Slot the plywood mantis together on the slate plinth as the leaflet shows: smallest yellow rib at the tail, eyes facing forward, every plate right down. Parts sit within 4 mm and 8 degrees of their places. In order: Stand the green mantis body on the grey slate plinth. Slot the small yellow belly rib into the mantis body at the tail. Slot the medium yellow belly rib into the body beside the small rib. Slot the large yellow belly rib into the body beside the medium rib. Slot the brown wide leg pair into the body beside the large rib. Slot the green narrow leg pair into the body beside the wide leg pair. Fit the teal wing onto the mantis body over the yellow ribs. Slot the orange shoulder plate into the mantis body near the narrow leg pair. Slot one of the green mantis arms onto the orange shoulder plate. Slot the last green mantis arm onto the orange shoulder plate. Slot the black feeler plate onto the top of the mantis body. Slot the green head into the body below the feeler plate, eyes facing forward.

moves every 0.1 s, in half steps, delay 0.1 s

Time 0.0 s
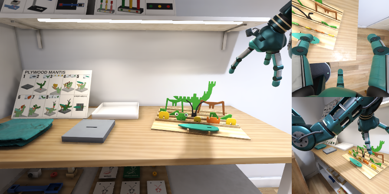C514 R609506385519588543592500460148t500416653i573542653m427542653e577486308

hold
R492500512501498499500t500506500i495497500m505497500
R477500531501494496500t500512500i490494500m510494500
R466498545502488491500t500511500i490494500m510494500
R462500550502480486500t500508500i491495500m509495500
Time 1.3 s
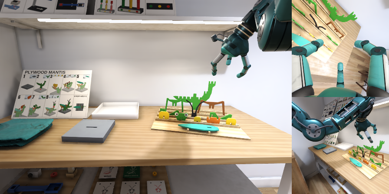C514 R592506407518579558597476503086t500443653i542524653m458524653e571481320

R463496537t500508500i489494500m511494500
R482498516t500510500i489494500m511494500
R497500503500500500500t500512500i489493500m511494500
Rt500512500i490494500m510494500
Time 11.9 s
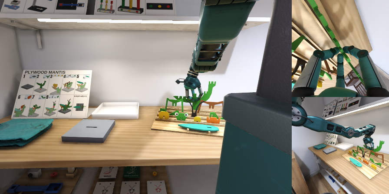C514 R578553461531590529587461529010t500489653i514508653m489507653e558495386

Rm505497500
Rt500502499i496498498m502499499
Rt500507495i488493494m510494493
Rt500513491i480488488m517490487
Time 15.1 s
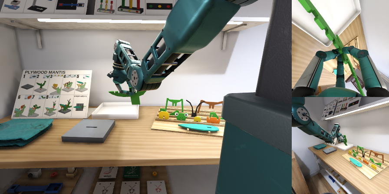C514 R481540438538584538581450531001t500495651i512507652m494504652e503512370

hold
hold
R500496500
R500482500e500484500
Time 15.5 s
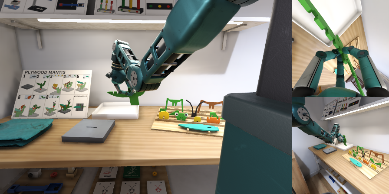C514 R480540438538585538581450531001t500495651i512507652m494504652e502512370

R500464500e500468500
R500450500e500456500
R501448499e499454501
R500452500e500456500
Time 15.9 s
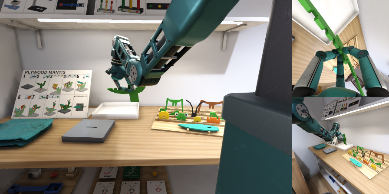C514 R480533438537585538581450531001t500495651i512507652m494504652e502506370

R500462500e501460499
R500474500e501466496
hold
hold
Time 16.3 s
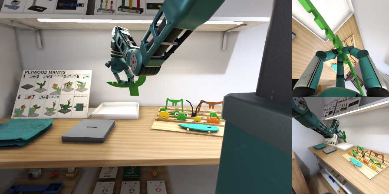C514 R480525438537585538581450531001t500495651i512507652m494504652e502498370

hold
hold
hold
R477504481503498500500
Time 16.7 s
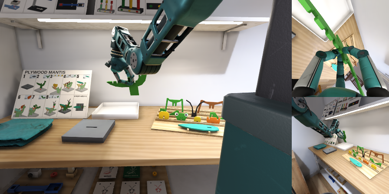C514 R480525438538585538581450531001t500495651i512507652m494504652e502497370

R449510461
R427518441504498501500
R419520434
R419526425503498503500
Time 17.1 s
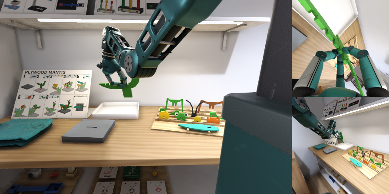C514 R469528429537584540581450531001t500495651i512507652m494504652e498500365

R425526422504498504500
R429530418504498504500
R433530416504498504500
R436532413503496506500
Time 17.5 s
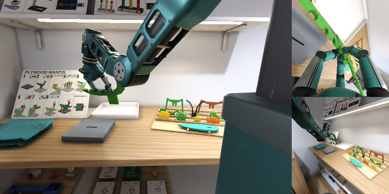C514 R453533413534583543582451530001t500495651i512507652m494504652e492505354

R441534413503496506500
R447536416503496506500
R453536418502498504500
R466534433502498504500
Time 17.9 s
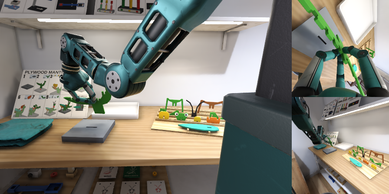C514 R441541396530583546582453531001t500495651i512507652m494504652e489510343

R477532449500498506500
R487530469
R494524483
R497514494
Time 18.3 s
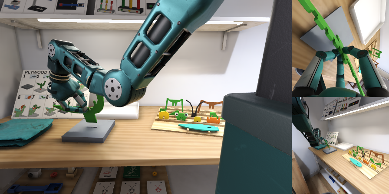C514 R437547386528584547583455532001t500495651i512507652m494504652e490514336

hold
hold
hold
R500500500499498499500
R499502501494498497500
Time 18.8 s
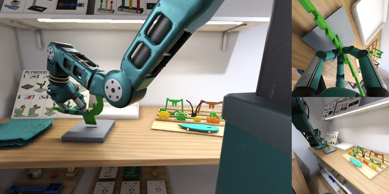C514 R436548386528584546583455532001t500495651i512507652m494504652e490514335

R499502504490500496500
R500502506488500495500
R500504506490498496500
R499504504491498498500
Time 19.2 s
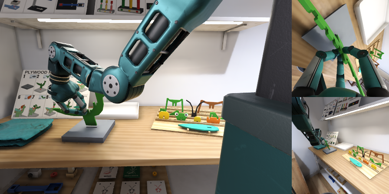C514 R436549387530586541582455536001t500495651i512507652m494504652e488512337

R499504501
R500506500
R501506499
R501506499
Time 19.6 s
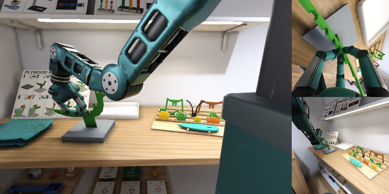C514 R436550387530587539581455538001t500495651i512507652m494504652e487511339

R500504497
R498502496
R498500496
R500500497497500500500
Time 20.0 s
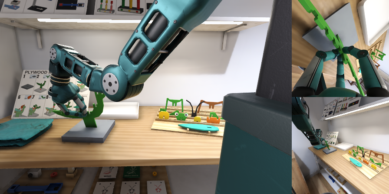C514 R436551386530587539581455537001t500495651i512507652m494504652e488511339

R502498507486500501500
R501494520477500501500
R501492528472500501500
R501494528469500501500
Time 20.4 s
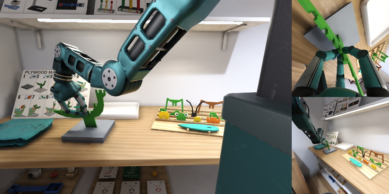C514 R436551388530591529581460542001t500495651i512507652m494504652e487508342

R503496527469500501500
R502500524475500501500
R504502520480500501500
R502504515486500501500
